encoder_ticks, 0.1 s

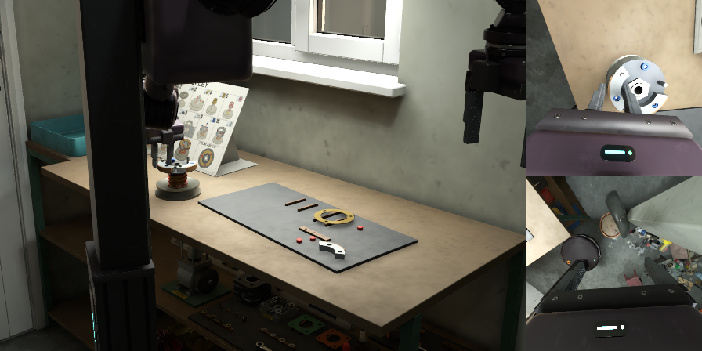R joints 147 4 125 116 31 36 148, 343 -495 1227, 0 0 -100, 0 -100 0, 110. L joints -11 2 83 88 -38 -76 54, 92 625 903, -3 17 -98, 99 14 0, 32. Torso joints 940. Base. Camera -236 -1201 1466, 31 90 -31, 94 -33 0
3716,2096,3471,3367,2400,2459,3737,110,1919,2066,2991,3052,1621,1187,2663,32,940,0,0,2048

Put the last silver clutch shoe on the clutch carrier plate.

3716,2097,3471,3367,2400,2459,3737,110,1931,2062,3005,3070,1609,1166,2660,32,940,0,0,2048
